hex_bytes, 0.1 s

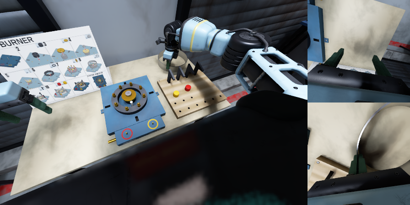R 94 441 550, 0 100 0, 40 0 92, 2. L -415 317 150, 0 100 0, -93 0 -37, 87. Base. Head -22 58. Camera 454, 0 85 53, 100 0 0

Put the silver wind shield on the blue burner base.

8027FF794800800800FFF80080080080080080035D800800800800800
